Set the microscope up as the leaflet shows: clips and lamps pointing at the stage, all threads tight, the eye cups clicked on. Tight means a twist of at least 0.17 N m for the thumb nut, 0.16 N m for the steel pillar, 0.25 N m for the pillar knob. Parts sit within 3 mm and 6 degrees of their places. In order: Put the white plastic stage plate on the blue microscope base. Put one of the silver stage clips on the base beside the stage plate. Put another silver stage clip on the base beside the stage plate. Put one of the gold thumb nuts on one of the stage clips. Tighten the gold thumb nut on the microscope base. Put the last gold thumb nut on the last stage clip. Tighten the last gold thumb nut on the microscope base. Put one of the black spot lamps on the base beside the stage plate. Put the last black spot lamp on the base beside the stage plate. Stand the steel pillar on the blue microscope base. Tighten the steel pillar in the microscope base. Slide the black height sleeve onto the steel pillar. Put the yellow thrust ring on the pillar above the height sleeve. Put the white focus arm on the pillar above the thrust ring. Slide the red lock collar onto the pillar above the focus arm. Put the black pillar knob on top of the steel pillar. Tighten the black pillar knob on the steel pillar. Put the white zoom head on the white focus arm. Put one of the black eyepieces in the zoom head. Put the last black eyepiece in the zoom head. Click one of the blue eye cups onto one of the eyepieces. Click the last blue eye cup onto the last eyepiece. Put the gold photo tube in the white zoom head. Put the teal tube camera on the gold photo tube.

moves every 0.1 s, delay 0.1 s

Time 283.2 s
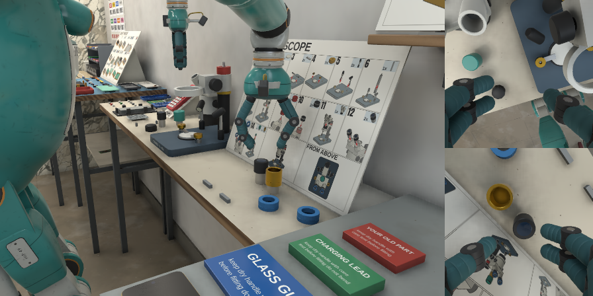C519 R522553424500600500401500515044t500468645i512530646m488530646e491477358 L466523518501600501518501402049t500534645i512467647m488468647e407463559

L462542514499473501500
L468548512499477501500
L473551510499479500500
L477547508500482500500
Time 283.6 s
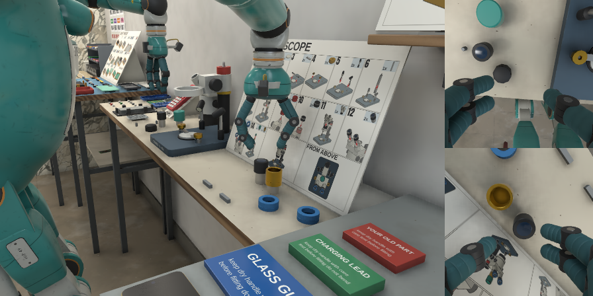C519 R522553424500600500401500515044t500468645i512530646m488530646e491477358 L450543524500600500555500417049t500534645i512467647m488467647e393471568

L481541507500485500500
L486530506500489500500
L491519503500493500500
L495509501500496500500
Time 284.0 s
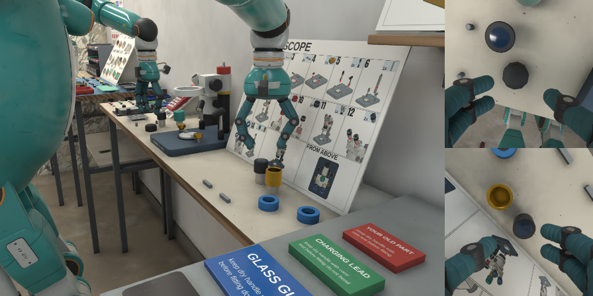C519 R522553424500600500401500515044t500468645i512530646m488530646e491477358 L443559527500600500571500430049t500534645i512467647m488467647e385480570

hold
hold
hold
L502508501
L503516501500500501500e505506497
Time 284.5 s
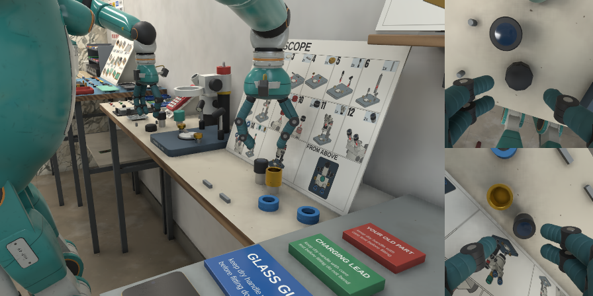C519 R522553424500600500401500515044t500468645i512530646m488530646e491477358 L442560527500600500573500432049t500534645i512467647m488467647e384482570

L502521500e506509496
L502521500
L500518500
L500511501
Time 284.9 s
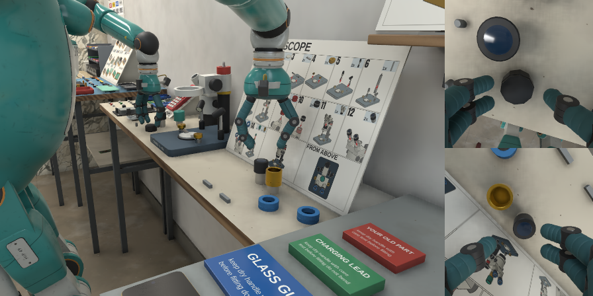C519 R522553424500600500401500515044t500468645i512530646m488530646e491477358 L443569527499600500573501432049t500534645i512467647m488467647e386486568

L500505500
hold
hold
Lt500496500i500504500m500504500
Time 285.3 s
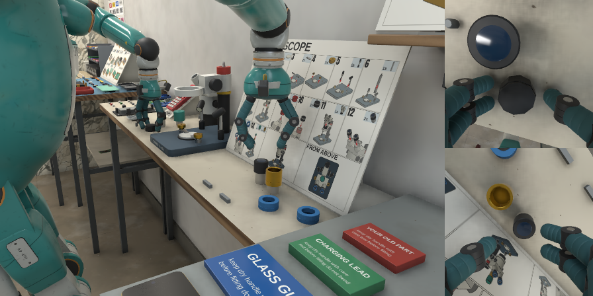C519 R522553424500600500401500515044t500468645i512530646m488530646e491477358 L443572527499600500573500432049t500534645i512467647m488467647e386487568

Li500505500m500505500
Lt500496500i500505500
Lt500496500i500505500m500505500
Lt500496500i500505500m500505500
Lt500496500i500505500m500505500
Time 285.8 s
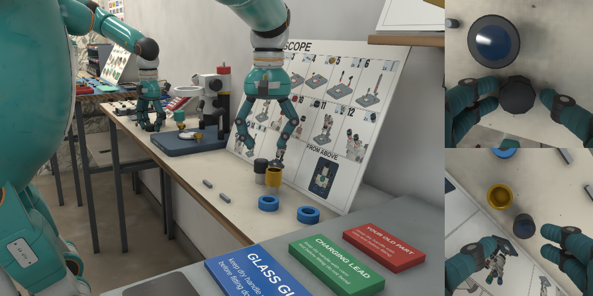C519 R522553424500600500401500515044t500468645i512530646m488530646e491477358 L443572527499600500573500432040t500529645i512472647m488472647e386487568

Lt500496500i500505500m500505500
Lt500496500i500505500m500505500
Lt500501500i500505500m500505500
Lt500496499i500503499m500503499
Lt500487496i500509497m500508497
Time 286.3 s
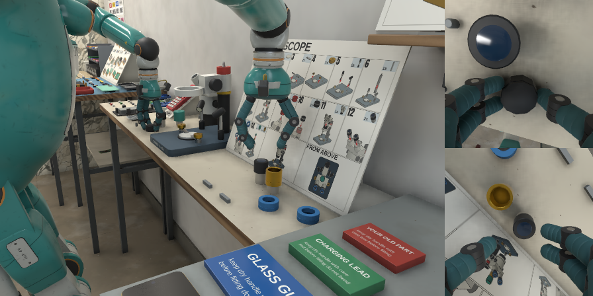C519 R522553424500600500401500515044t500468645i512530646m488530646e491477358 L443572527499600500573500432031t500526646i512478647m488478647e386487568

Lt500478492i500514495m500513495
Lt500478492i500515495m500515495
Lt500479492i500517494m500516495
L500499500
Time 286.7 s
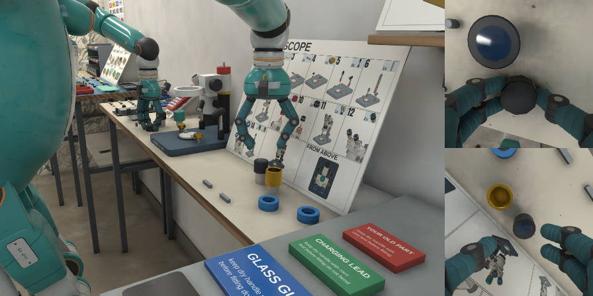C519 R522553424500600500401500515044t500468645i512530646m488530646e491477358 L443572527499600500573500432028t500523645i512479647m488479646e386487568

L500494500
L500488500
L500481500
L500478500
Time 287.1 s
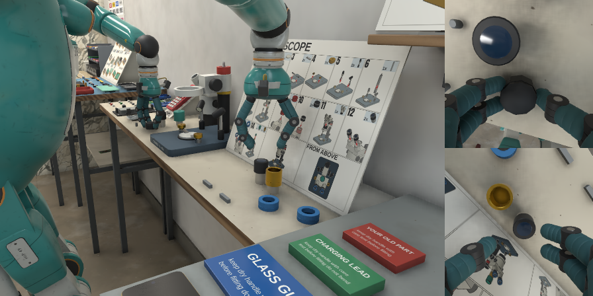C519 R522553424500600500401500515044t500468645i512530646m488530646e491477358 L443569527500600500573500432028t500523645i512479647m488479646e386486568

L500481500
L500487501
L500493500
hold
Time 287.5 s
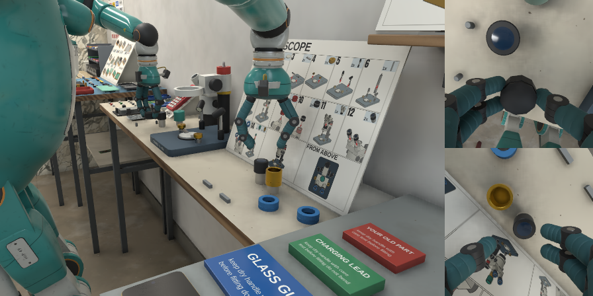C519 R522553424500600500401500515044t500468645i512530646m488530646e491477358 L443561527500600500573500432028t500523645i512479647m488479646e385482570

hold
hold
R496498505499493500500t500504500i500495500m500495500 L505494499500494500500
R492495511498484499500 L511487497500486500500
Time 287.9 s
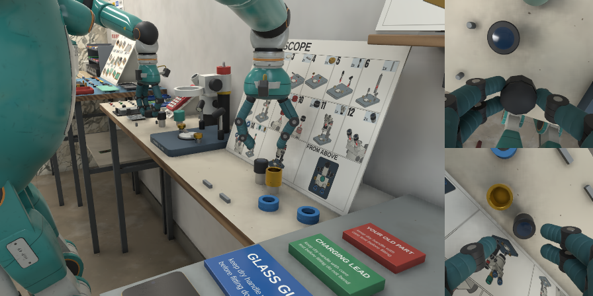C519 R522553424500600500401500514044t500469645i512530646m488530646e491477358 L443560527499600500574500433028t500523645i512479647m488479646e385481570

R486492518496472498500t500504500 L518477495501476500500
R480490524494462498500t500504500i500496500m500495500 L524469492501466500500
R477489528493456497500t500504500i500497500 L528463491501459500500e525485490
R475487530493452497500t500500501i500500501m500500501 L531460490501456501500
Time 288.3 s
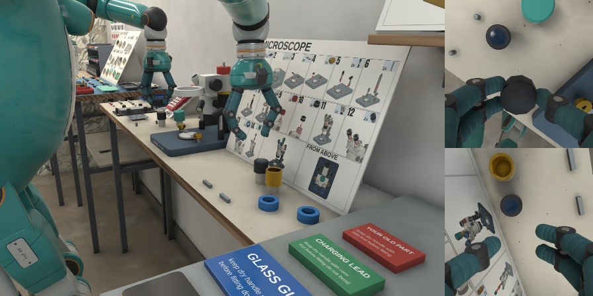C519 R515549433505600494406503467033t500474645i512524646m488524646e493477363 L452549524500600501595500469028t500523645i512479647m488479646e391479568

R474487530494451496500t500506499i500495499m500495499 L533458489501454501500
R474487529495451495500t500502500i500499500m500499500e507492523 L533458489501454501500
R474487529496451494500t500507498i500494498m500494498e505490521 L533458489502454501500
R474486530497450493500t500500501i500501500m500501500e504491519 L533458490502453501500
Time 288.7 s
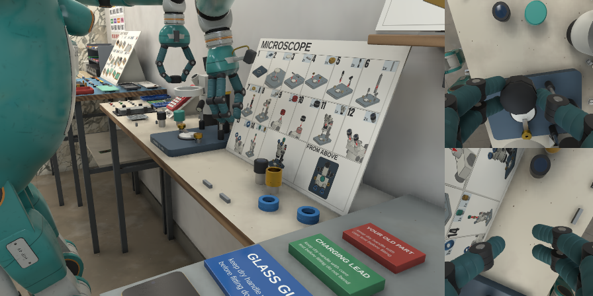C519 R503544446519598494455503411027t500478645i512521646m488521646e496475374 L466530520498600501593502538028t500523645i512479647m488479646e404471561

R474486529499450493500 L533457490501454500500
R474488528500450493500i500502501 L533461489501454501500
R475487528502451493500t500499500 L533467489501454501500
R475487528503451494500 L534477489501453500500
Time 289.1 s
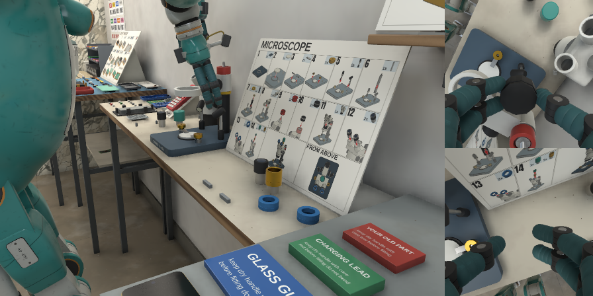C519 R492537459529595512530502405027t500477646i512522646m488521646e498471381 L481511515495600500546502589028t500523645i512479647m488479646e416462551

R475487528505451494500e500490499 L534491489501453500500
R476487528506450495500 L534502489500454500500
R477487528507450497500 L532509490500458500500
R477487528507451498500 L528511491500464500500
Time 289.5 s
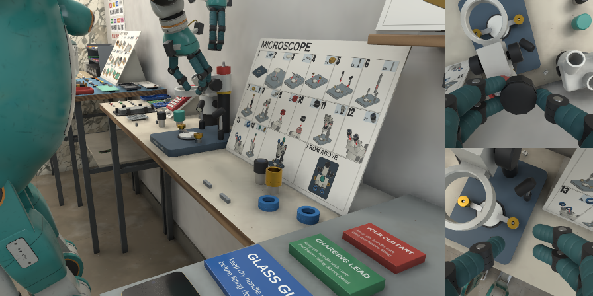C519 R480532472519591538588502452028t500477645i512522646m488522646e498468381 L496509510495600497476502597028t500523645i512479647m488479646e427459537

R479488527507454498500 L520508494501474500500
R482489525507459499500 L513505496501484500500
R487491518506470499500 L506503498500492499500
R492494511504481499500e501498505
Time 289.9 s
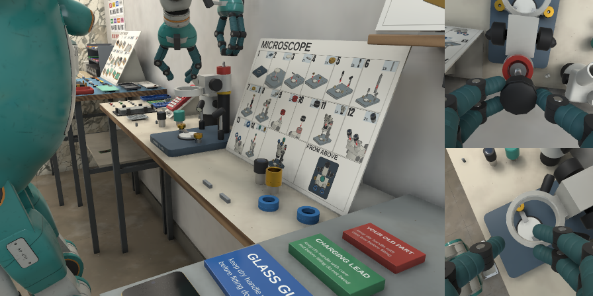C519 R471526483491586550599501516028t500477645i512522646m488522646e498466382 L504512507496600495444501583028t500523645i512479647m488479646e433460525

R496498506502490500500e500497503
R499500502e500499501
hold
hold
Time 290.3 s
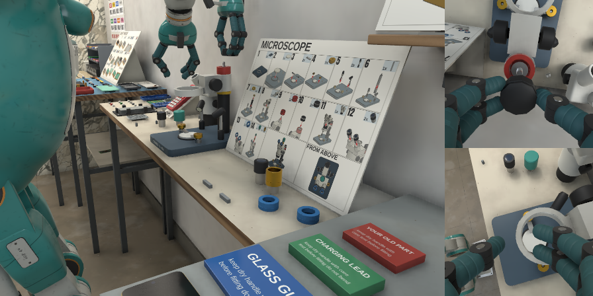C519 R469525486485585551596500528028t500477645i512522646m488522646e498465384 L504512507497600495444502583028t500523645i512479647m488479646e433460526

hold
hold
L495501496501500499500
L490503493501500498500
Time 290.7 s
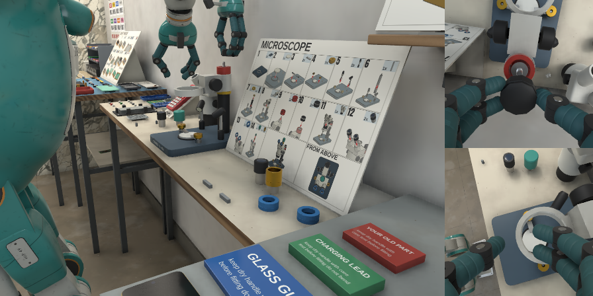C519 R469525486485585551596500528028t500477645i512522646m488522646e498465384 L504512507497600496444502583028t500523645i512479647m488479646e433460526

L490504494501500499500
L494504497501500499500
L498504498
L500504500
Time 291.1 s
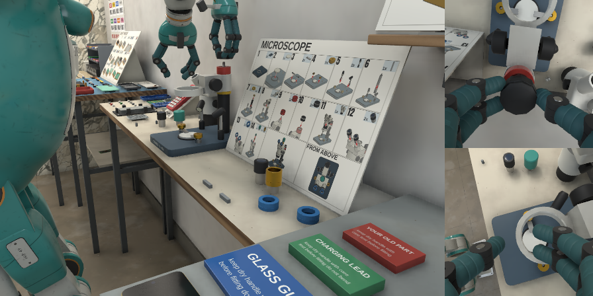C519 R469525486485585551596500528028t500477645i512522646m488522646e498465384 L500514505499600498444502583028t500523645i512479647m488479646e431461531

L501504500
L500505500
L500505500
L500504500
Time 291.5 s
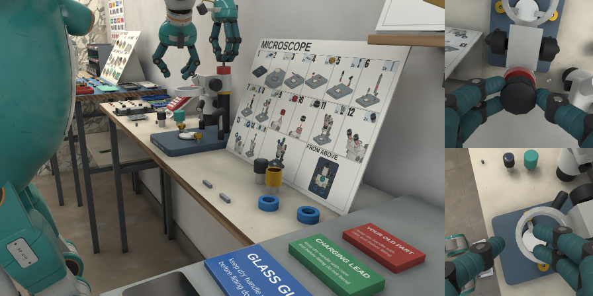C519 R469525485485585551596500528028t500477645i512522646m488522646e498465384 L500516505499600497444501583028t500523645i512479647m488479646e431462531

L500504500
L500504500
hold
hold
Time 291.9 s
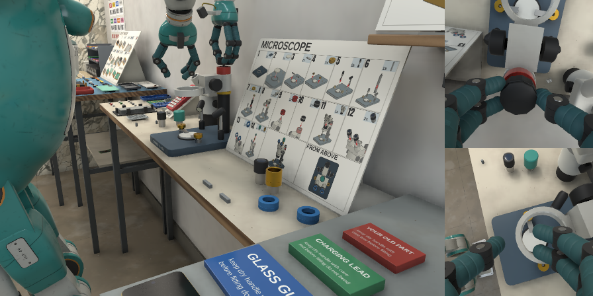C519 R469525486485585551596500528028t500477645i512522646m488522646e498466384 L500518505499600497444502583028t500523645i512479647m488479646e431463531

hold
L499500500
L499501499
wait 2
R498509502
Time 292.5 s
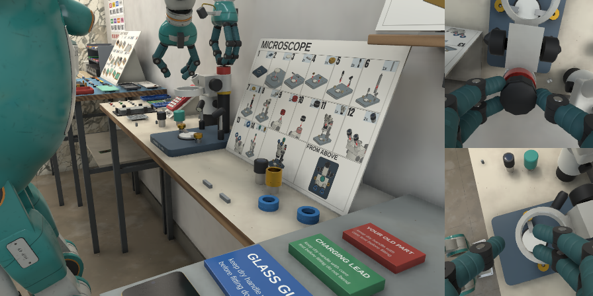C519 R469525486485585551596500528028t500477645i512522646m488522646e498465384 L500518505499600497444502583028t500523645i512479647m488479646e431463531

R497517505500501500500
R497522506
R498522505
R499517504
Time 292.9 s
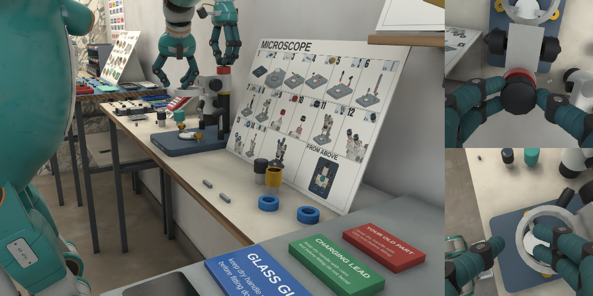C519 R468533488486585551596500527028t500477645i512522646m488522646e498470387 L500518505499600497444502583028t500523645i512479647m488479646e431463531

R500511502
R499506501
hold
R500500500
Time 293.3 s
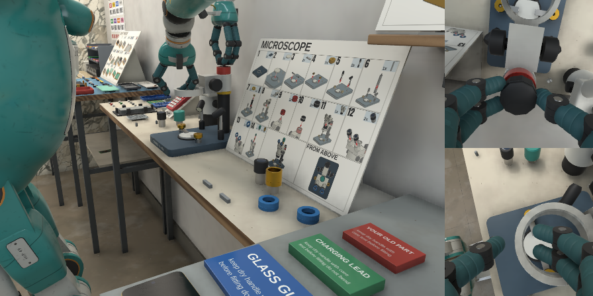C519 R468537489486585551596500527028t500477645i512522646m488522646e498473388 L500518505499600497444502583028t500523645i512479647m488479646e431463531

Rt500504500i500496500m500497500
Rt500505500i500495500m500496500
hold
Rt500505500i500495500m500496500
Rt500505500i500495500m500496500
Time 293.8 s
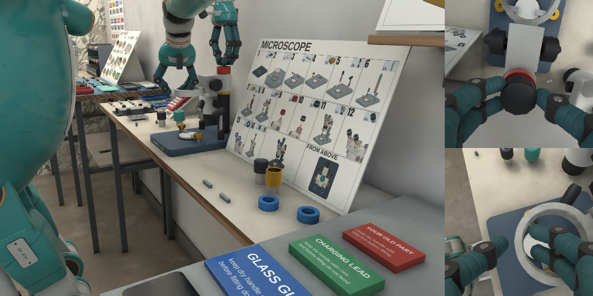C519 R468537489486585551596500527020t500481645i512518647m488519646e498474388 L500518505499600497444502583028t500523645i512479647m488479646e431463531

Rt500505500i500495500m500496500
Rt500505500i500495500m500496500
Rt500505500i500495500m500496500
Rt500505500i500500499m500496500
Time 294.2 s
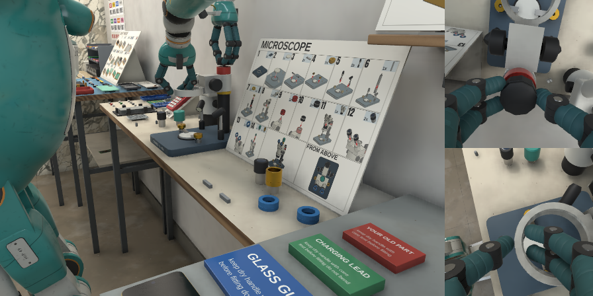C519 R468537489486585551596500527010t500487645i512514647m488514646e498473388 L500518505499600497444502583028t500523645i512479647m488479646e431463531

Rt500502500i500501499m500496500
Rt500505498i500494498m500497499
Rt500509495i500489497m500493497
Rt500510495
Rm500492497
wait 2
L500500500500523501500
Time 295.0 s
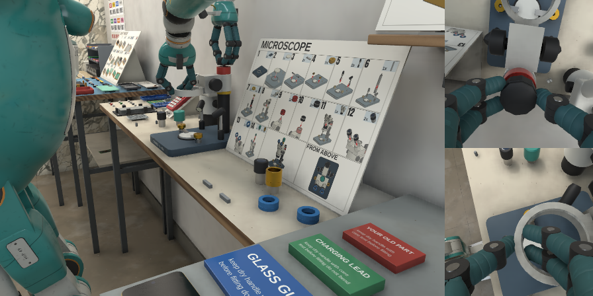C519 R468537489486585551596500527005t500490645i512512647m488512646e498474388 L500518505499600497444502583028t500523645i512479647m488479646e431463531

L500500501500547501500
L500500501499555500500
L500500501499555500500
L500500500500555500500
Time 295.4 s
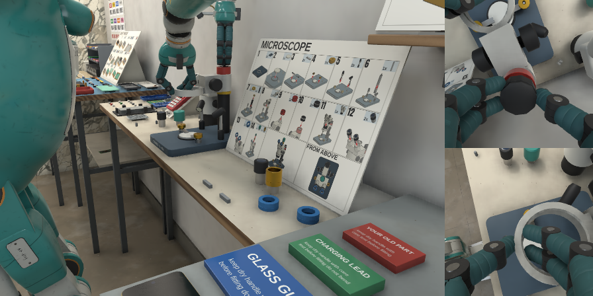C519 R468537489486585551596500527005t500490645i512512647m488512646e498474388 L501518505497600498507502600027t500523645i512479647m488479646e431463530

L500500500500556500500
L500500500500556500500
L500500501500556500500
L500500501499556500500
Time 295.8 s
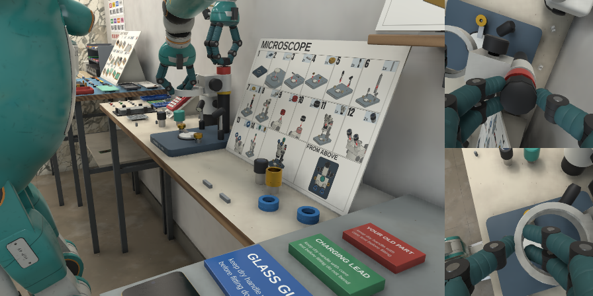C519 R468537489486585551596500527005t500490645i512512647m488512646e498474388 L501518505497600501579502561027t500523645i512479647m488479646e432463529

L500500500499555500500
Rt500511495i500490496m500491496 L500500500500555500500
Rt500510496i500491497m500492497 L500500500500556500500
L500500500499555500500
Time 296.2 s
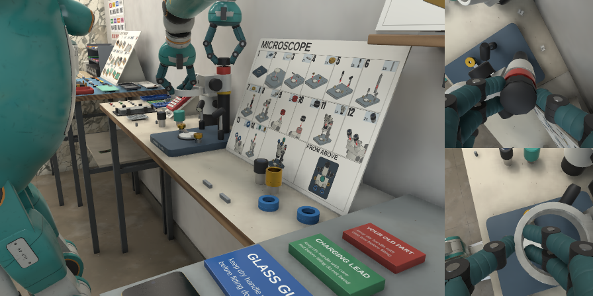C519 R468537489486585551596500527004t500490645i512512647m488512646e498473388 L501518505498600503598502481027t500523645i512479647m488479646e432463529

Ri500490497 L500500500499555500500
Ri500491497 L500500500500555500500
L500500500500556500500
Rt500511495i500490496m500491496 L500500500499556500500
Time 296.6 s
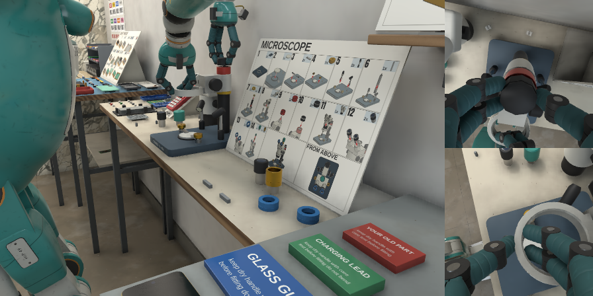C519 R468537489486585551596500527005t500490645i512512647m488512646e498473388 L501518505500600503551502414027t500523645i512479647m488479646e431463530

Rt500510495 L500500500499555500500
Rt500512494i500489496m500490496 L500500500500555499500
Rt500513493i500488495m500489495 L500500500500555499500
Rt500514493i500487495 L500500500499556500500
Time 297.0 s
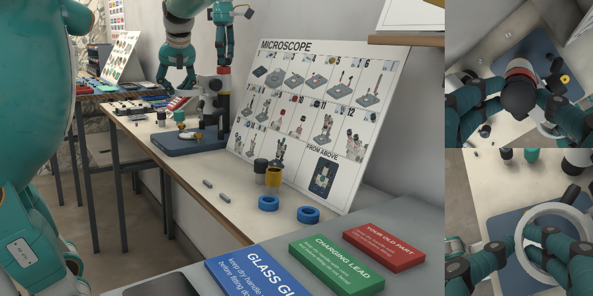C519 R468537489486585551596500527004t500491645i512512647m488512646e498474388 L501518505503600501469502405027t500523645i512479647m488479646e430463532

L500500500499555500500
L500500500500556500500
L500500500500556500500
L500500500500555500500
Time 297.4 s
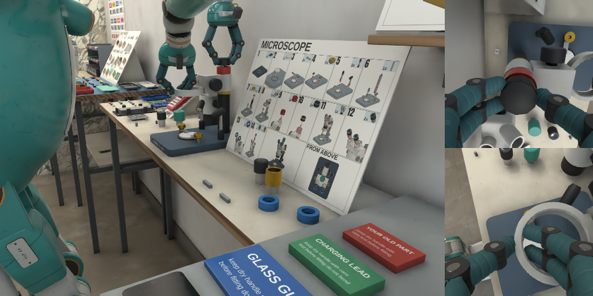C519 R468537489486585551596500527004t500491645i512512647m488512646e498474388 L501518505502600499408502460027t500523645i512479647m488479646e430463533

L500500500500552500500t500485495i500513495m500512496
L499500500501532501500t500495499i500505499m500504499
L499499501502508502500t500501500i500499500m500499500
L499499500501478502500t500502500i500498500m500498500
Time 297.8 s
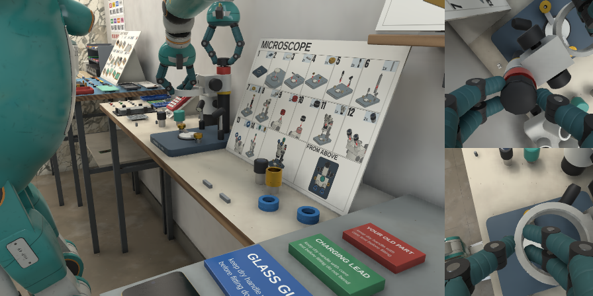C519 R468537489486585551596500527004t500491645i512512647m488512646e498474388 L500518505501600499402501518029t500524645i512478647m488478646e430464532

L499500500501455501500t500503500i500497500m500497500
Rt500509496i500491497m500492497 L499500500501445500500t500504500i500496500m500496500
Rt500510496 L500500499500444500500t500508500i500492500m500492500
Rt500511495i500489496m500490496 L501499499500444500500t500505500
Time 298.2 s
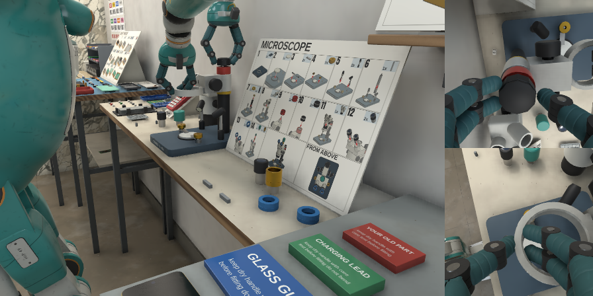C519 R468537489486585551596500527004t500491645i512512647m488512646e498474388 L500518505500600500411500454037t500528645i512474647m488474647e431463531

Rt500509496i500491497m500492497 L501500499500444500500
L500500500501443500500
L500500500501444500500
L501499500500444500500
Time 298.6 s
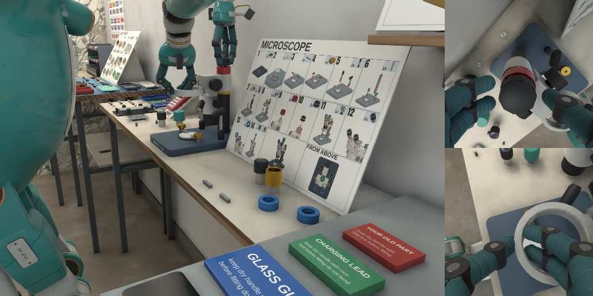C519 R468537489486585551596500527004t500490645i512512647m488512646e498474388 L500518505500600500478500403047t500532645i512468647m488469647e431463531

L501500500500444500500
L501500500501443500500e500503499
L501500500501444500500
L500500501500444500500
